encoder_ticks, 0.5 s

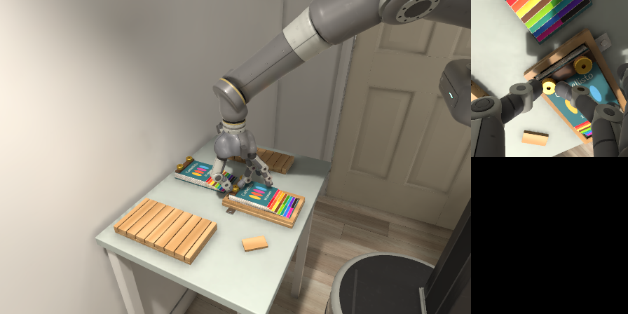R joints -50 74 -46 83 46 60 101, 637 215 67, 0 0 -100, -69 -72 1, 15, tips 0 -21 175, 30 95 176, 0 17 178, -30 94 176. Torso joints 892. Base. Camera 369 869 599, 32 -79 -53, -93 -37 -1
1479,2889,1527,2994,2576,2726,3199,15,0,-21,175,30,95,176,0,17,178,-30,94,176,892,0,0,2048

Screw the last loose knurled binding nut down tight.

1409,2970,1396,2998,2689,2838,3808,0,0,-14,173,30,95,177,0,5,173,-30,94,177,892,0,0,2048
